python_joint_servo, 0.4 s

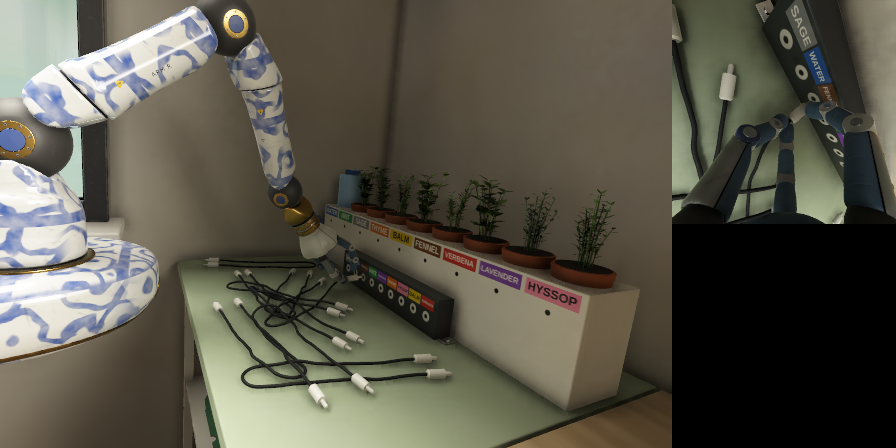R joints 0 46 17 112 43 -21 20, 627 109 43, 61 4 -79, 43 -86 29, 16, tips 0 -3 148, 31 18 147, -6 8 149. Torso joints 510. Base. Camera 214 -677 321, 44 88 -17, 90 -43 8
arm.servo_j([0.008, 0.806, 0.294, 1.954, 0.742, -0.369, 0.348])
arm.gripper.move(0.016)
arm.move_thumb(0.000, -0.003, 0.148)
arm.move_index(0.031, 0.018, 0.147)
arm.move_middle(-0.006, 0.008, 0.149)
torso.move(0.510)
base.move(0.000, 0.000, 0.000)

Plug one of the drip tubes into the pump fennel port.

arm.servo_j([-0.011, 0.818, 0.271, 1.914, 0.767, -0.342, 0.329])
arm.gripper.move(0.017)
arm.move_thumb(0.000, 0.009, 0.142)
arm.move_middle(0.004, -0.001, 0.144)
